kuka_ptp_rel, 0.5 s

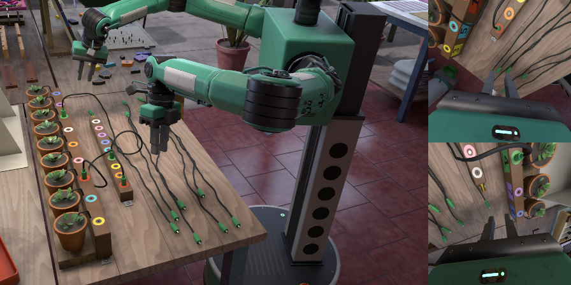R joints 100 21 -101 73 -95 80 -53, 754 -117 168, 27 -9 -96, 93 29 23, 23. L joints 123 57 -122 122 -86 89 20, 486 328 175, 3 24 -97, -64 -74 -21, 23. Torso joints 592. Camera 465 1272 803, -11 -84 -54, -99 8 8

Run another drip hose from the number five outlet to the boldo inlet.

R: PTP_REL {A1 -0.09, A2 -3.97, A3 -8.72, A4 2.44, A5 -10.31, A6 2.35, A7 -3.97}
L: PTP_REL {A1 -3.06, A2 0.31, A3 -6.56, A4 -3.79, A5 -2.43, A6 8.37, A7 -15.07}
SET_torso({t1 2.1})
